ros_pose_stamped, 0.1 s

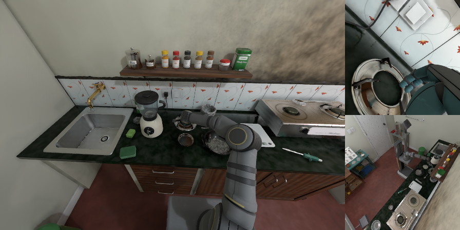R 637 99 88, 12 -2 -99, 98 -15 13, 59, tips 13 3 104, 17 75 105, 4 75 105. Base. Head 3 41. Camera 24 163 697, 75 4 -66, 5 -100 0
pose: {position: {x: 0.6370, y: 0.0992, z: 0.0879}, orientation: {x: 0.756, y: 0.652, z: 0.040, w: 0.048}}
gripper: {position: 0.0593}
thumb: {thumb_x: 0.0130, thumb_y: 0.0033, thumb_z: 0.1041}
index: {index_x: 0.0175, index_y: 0.0750, index_z: 0.1049}
middle: {middle_x: 0.0035, middle_y: 0.0752, middle_z: 0.1051}
base: {forward: 0.0000, left: 0.0000, turn_left: 0.000}
head: {pan: 0.050, tilt: 0.721}

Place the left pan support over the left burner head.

pose: {position: {x: 0.6503, y: 0.0988, z: 0.0537}, orientation: {x: 0.756, y: 0.655, z: -0.001, w: -0.001}}
gripper: {position: 0.0588}
thumb: {thumb_x: 0.0130, thumb_y: 0.0039, thumb_z: 0.1041}
index: {index_x: 0.0175, index_y: 0.0756, index_z: 0.1049}
middle: {middle_x: 0.0035, middle_y: 0.0754, middle_z: 0.1051}
head: {pan: 0.052, tilt: 0.721}
